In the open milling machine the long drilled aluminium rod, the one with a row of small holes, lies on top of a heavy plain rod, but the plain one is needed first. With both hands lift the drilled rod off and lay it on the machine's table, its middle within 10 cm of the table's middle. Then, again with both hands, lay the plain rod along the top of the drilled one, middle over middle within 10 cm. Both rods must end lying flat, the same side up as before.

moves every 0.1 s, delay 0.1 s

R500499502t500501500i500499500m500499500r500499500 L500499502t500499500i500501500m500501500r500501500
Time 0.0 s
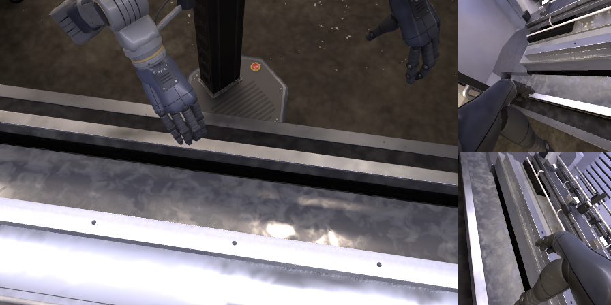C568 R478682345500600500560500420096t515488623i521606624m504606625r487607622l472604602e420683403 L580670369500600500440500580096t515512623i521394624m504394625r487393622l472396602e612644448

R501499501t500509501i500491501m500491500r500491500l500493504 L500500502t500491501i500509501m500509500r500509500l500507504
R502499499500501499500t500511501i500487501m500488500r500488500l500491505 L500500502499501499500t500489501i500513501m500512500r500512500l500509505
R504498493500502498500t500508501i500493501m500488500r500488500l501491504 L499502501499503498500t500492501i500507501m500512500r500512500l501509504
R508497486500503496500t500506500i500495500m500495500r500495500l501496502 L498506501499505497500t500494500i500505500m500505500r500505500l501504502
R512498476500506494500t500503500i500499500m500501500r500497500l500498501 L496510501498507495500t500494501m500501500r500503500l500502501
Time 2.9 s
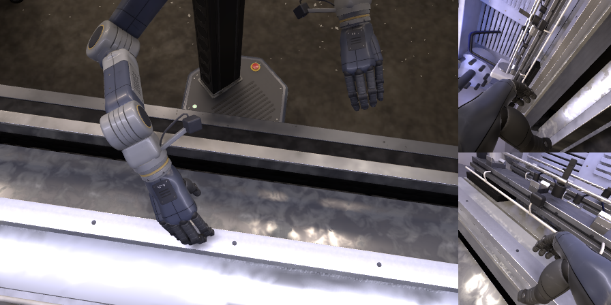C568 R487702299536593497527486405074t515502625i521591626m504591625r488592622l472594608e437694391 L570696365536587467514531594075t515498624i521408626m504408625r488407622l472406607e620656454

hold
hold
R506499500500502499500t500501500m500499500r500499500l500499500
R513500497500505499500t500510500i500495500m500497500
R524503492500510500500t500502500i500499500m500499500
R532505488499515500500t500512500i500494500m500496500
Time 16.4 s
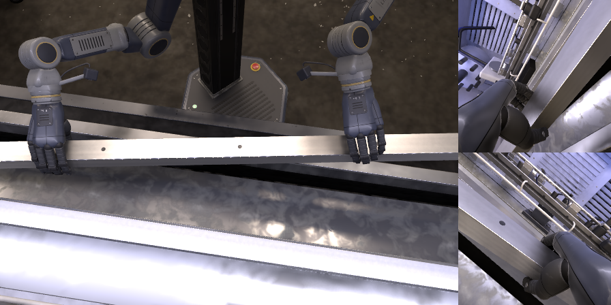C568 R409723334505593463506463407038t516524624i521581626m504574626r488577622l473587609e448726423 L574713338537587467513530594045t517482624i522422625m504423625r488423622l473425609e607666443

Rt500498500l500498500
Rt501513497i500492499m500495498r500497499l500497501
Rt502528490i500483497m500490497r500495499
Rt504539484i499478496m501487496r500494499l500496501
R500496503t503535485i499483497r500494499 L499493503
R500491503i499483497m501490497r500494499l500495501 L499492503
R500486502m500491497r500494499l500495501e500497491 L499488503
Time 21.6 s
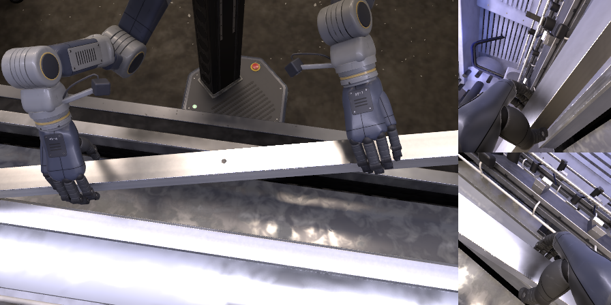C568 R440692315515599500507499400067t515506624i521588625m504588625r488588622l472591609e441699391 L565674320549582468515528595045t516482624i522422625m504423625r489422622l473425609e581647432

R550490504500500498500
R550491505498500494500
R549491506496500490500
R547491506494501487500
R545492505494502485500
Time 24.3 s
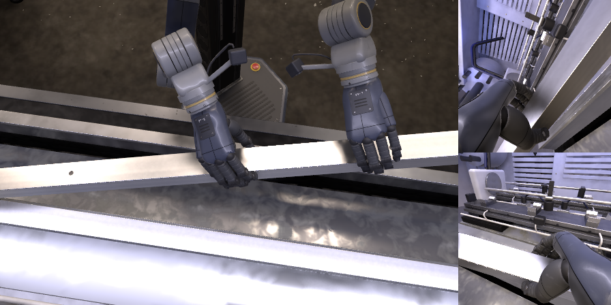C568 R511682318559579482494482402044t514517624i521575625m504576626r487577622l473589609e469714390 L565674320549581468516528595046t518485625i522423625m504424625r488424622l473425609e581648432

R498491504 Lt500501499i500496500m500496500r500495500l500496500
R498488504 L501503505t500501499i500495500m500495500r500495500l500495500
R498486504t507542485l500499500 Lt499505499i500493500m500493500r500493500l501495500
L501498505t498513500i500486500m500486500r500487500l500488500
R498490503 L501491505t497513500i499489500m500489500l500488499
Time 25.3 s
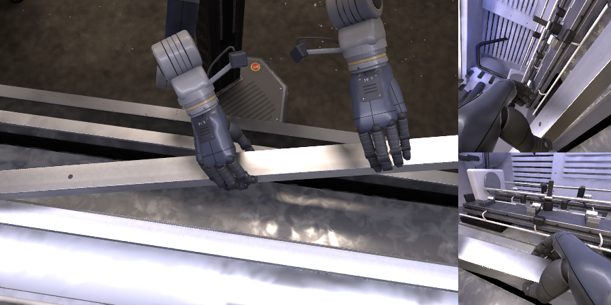C568 R511681314559578482492483402044t512516624i520575625m504575626r487576622l472586610e470712388 L565661322545583467515529594077t515499624i521407626m504407625r487408621l473409609e582641434

R500500463498504501500 L502485532500501504500
R501504459499505501500 L502495536500501504500
R501507458498505501500 L501503537500500503500
R501511459498504502500 L500508537500500503500
R500515462498504502500 L499509536e524501513
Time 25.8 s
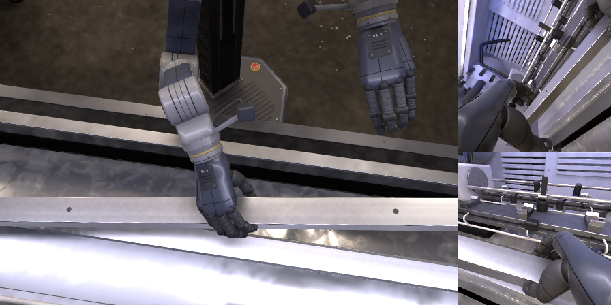C568 R511688290556580478486483403044t512516624i520575625m504576626r487576622l472586610e472706382 L565657338539585466514531594076t515499624i521407626m504407625r487407621l473410609e600638442

R501519465498504503500 L500510535501500502500e520498513
R501522467498504503500 L500510533501500502500e517501511
R501525470498504503500 L500508525
R501528474498503503500 L500504516500500501500
R501531479498503504500 L500501509
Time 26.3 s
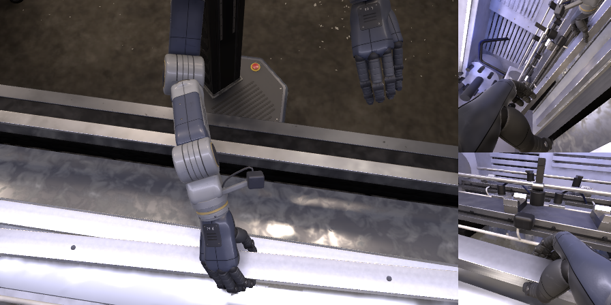C568 R511705270550583475481483403044t512516624i520575625m504576626r487576622l472586610e476701378 L565662352537587466514531594076t515499624i521407626m504407625r487407621l473410609e609638448

R501531484498502504500
R501524491498501503500
R502514497498501502500
R501506500497501502500
R501504502
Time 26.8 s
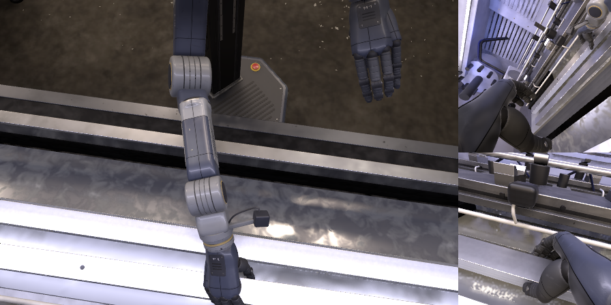C568 R511724262545585474479482404044t512516624i520575625m504576626r487576622l472586610e479700378 L564663353536587466514531594076t515499624i521407626m504407625r487407621l473410609e609638448

R501503503498500501500
R501503503499500501500
R500501503
R500503503
R501504503
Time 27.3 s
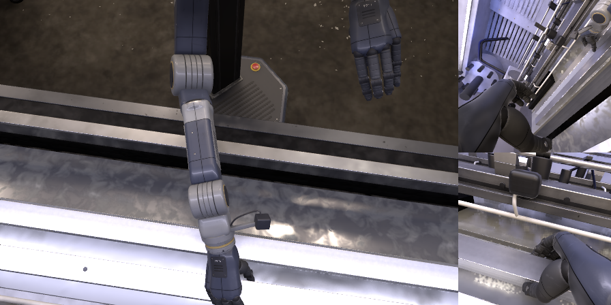C568 R511728261544586473480480404044t513516624i520575625m504576626r487576622l472586610e480700378 L564663354536587466514531594076t515499624i521407626m504407625r487407621l473410609e609638448

R501503503t503530492i500483496m500491497r500496499l500499500
Rt501510499i500494499m500497499r500498500
R501503503499501501500t500499500i500501500m500501500r500501500l500501500
Rt499497500i500501500m500502500r500502500l500501500
Rt499497500i500502500m500503500r500503500l500502500
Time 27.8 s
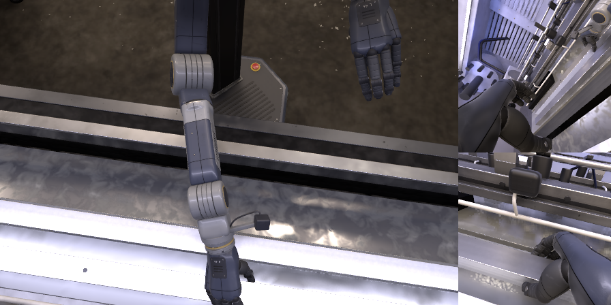C568 R512729261544586473480480404048t513514624i520577626m504577626r487578622l472587609e480700378 L565663353536587466514531594076t515499624i521407626m504407625r487407621l473410609e609638448

Rt500496500i500503500m500504500r500504500l500502500
Rt501493500i500508500m500508500r500508500l501507498
Rt502496500i501508500m500505500r500505500l501508497
Rt502499500i501503500m500502500r500502500l501508496
Ri501499500l500507497
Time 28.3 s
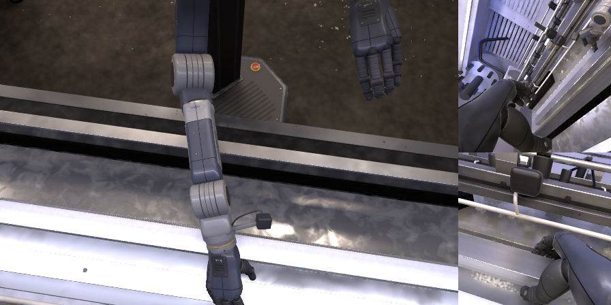C568 R512730261543586473479480404062t514508624i521586626m504585626r487585622l473595607e480701378 L565663354536587466514531594076t515499624i521407626m504407625r487407621l473410609e609638448

R500498502i500497500l499501499
Rt500501500l499499500
Rl499497502
Rl500498501
hold
hold
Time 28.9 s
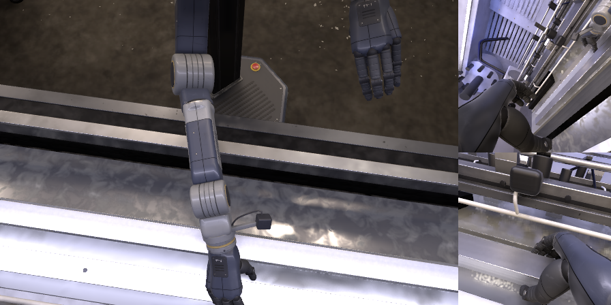C568 R512729261543586473479480404059t515510624i521583626m504583625r487584622l473594607e480701378 L565663353536587466514531594076t515499624i521407626m504407625r487407621l473410609e609638447

Rm500499499
hold
L501500501
Rl500499500
hold
L500499502
Rl500499501
R500497502t500492500i500508499m500509500r500508499l500506498
R500494502l500505498
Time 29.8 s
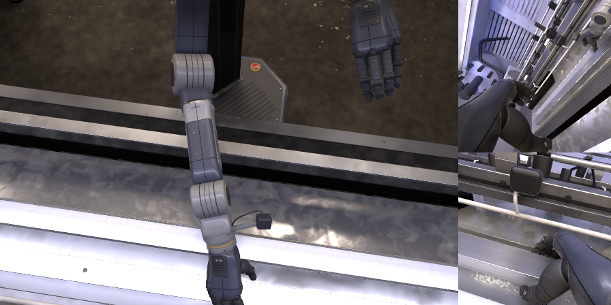C568 R512729261543586473479480404059t515510624i521583626m504583625r487584622l472593608e480701378 L565663353536587466514531594076t515499624i521407626m504407625r487407621l473410609e609638447

R500486503501500501500i500507500l500504499e497493496
R500476504501500502500l500499501
R501469508501499503500l500496502
R501467515502499503500
R502472523503499504500
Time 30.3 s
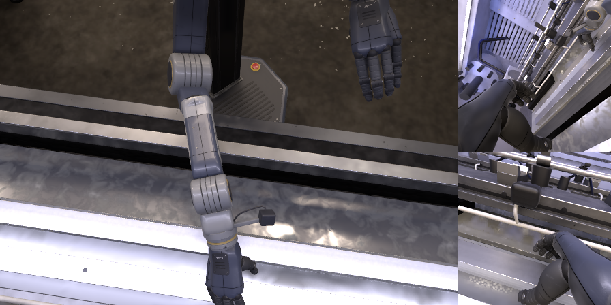C568 R512719264540588474481481404075t515502624i521592626m504592625r487592621l472595607e478699377 L565663353536587466514531594076t515499624i521407626m504407625r487407621l473410609e609638447

R503481531503499504500
R504491535503499504500 L500499502
R504499537503499504500
R504503536503499503500
R504506534502499503500
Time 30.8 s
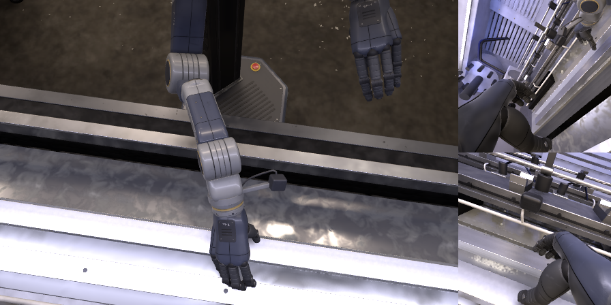C568 R513712281534592479483484403075t515502624i521592626m504592625r487592621l472594608e476708384 L565663353536587466514531594076t515499624i521407626m504407625r487407621l473410609e609638447

R504505527
R503503517501499501500
R501502508
hold
R500499502
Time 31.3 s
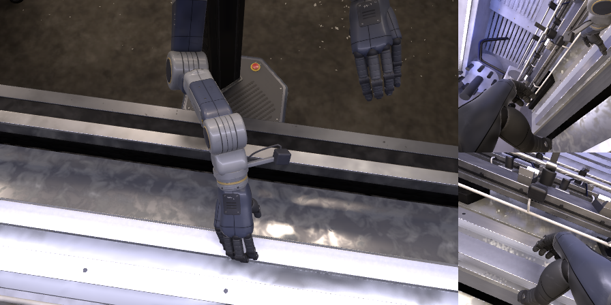C568 R514715290532593481484485402075t515502624i521592626m504592625r487592621l472594608e476713388 L565663353536587466514531594076t515499624i521407626m504407625r487407621l473410609e609638447

hold
hold
R502502500t500503500m500499500r500499500l500499500
R503506498t500508500i500497500m500498500
R503514495t500503500i500499500m500499500e499499499
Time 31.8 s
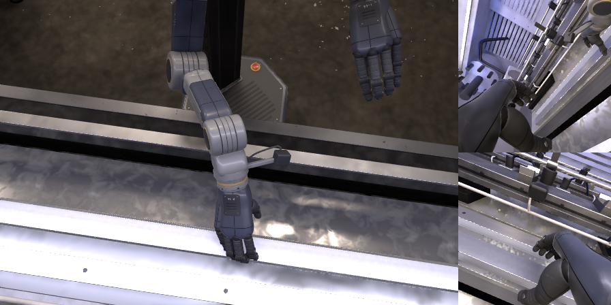C568 R515716290532593481484485402072t515504624i521591626m504591625r487592621l473592608e476713388 L565663353536587466514531594076t515499624i521407626m504407625r487407621l473410609e609638447

R503521494t500503500i500497500m500496500r500495500l500493501
R502525495t500504500i500496500m500495500r500494500l500490502
R501524497500500500500r500494500l500491501
R500517498t500504500i500496500m500495500r500494500l500494500
R501511500t500504500i500496500m500501500r500500501l500499500
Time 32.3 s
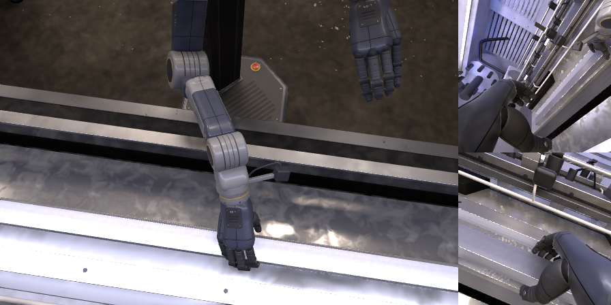C568 R515728286532593481484486402060t515510624i521586626m504586625r487585621l473584609e476715390 L565663353536587466514531594076t515499624i521407626m504407625r487407621l473410609e609638447

R501505502t500504500i500496500
Rt500504500i500496500r500503500
Rt500504500i500501500m500501500
Rt500504500
Rt500504500
Rt500503500
Rt500503500
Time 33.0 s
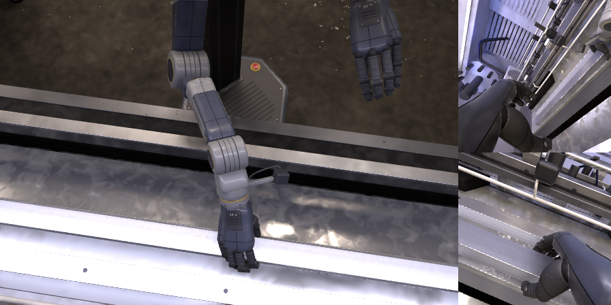C568 R516730286532593481484486402053t515519624i521585626m504587625r487587621l473585609e476715390 L565663353536587466514531594076t515499624i521407626m504407625r487407621l473410609e609638447

Rt500503500
hold
Rt500502500
Rt500502500
Rt500503500
Rt500504499i500497500m500498500r500499500l500498501
Rt501520495i500488499m500494500r500497500l500497501
Rt503534488i500480498m500489499r501495500
Rt504538485i499478497m500489499r501494500
Rt504539484i499476496m500489498r500494500l500496501
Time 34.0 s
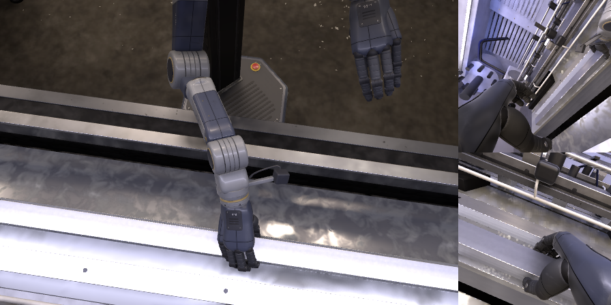C568 R516730286532593481485486402045t515524624i521583625m504583625r488584621l473586609e476715390 L565663353536587466514531594076t515499624i521407626m504407625r487407621l473410609e609638447

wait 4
R500499501
R500499500
hold
hold
hold
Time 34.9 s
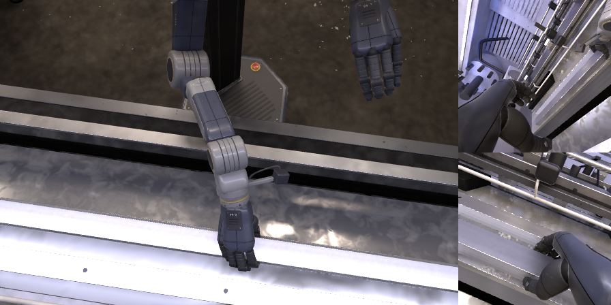C568 R516730286532593482485486402044t515524624i520583625m504583625r487583622l473586609e476715390 L565663353536587466514531594076t515499624i521407626m504407625r487407621l473410609e609638447

R500498501
hold
R500496501
R500495501
R500494501
R500493501
R500492501
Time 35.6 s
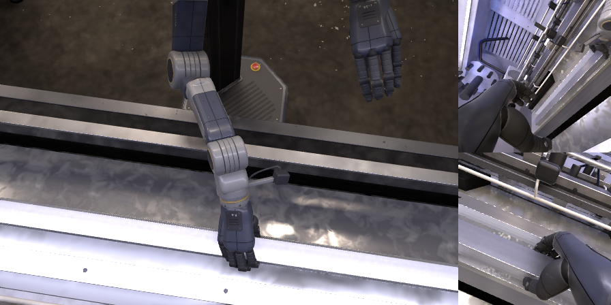C568 R516730286532593482485487402044t515523624i520582625m504583625r487583622l473585609e476715390 L565663353536587466514531594076t515499624i521407626m504407625r487407621l473410609e609638447

hold
R500489503 L500500503
R500485506 L501503502
R501480515498499499500 L502511501
R502476525498498498500t505540483r501494499l500498500 L503518500
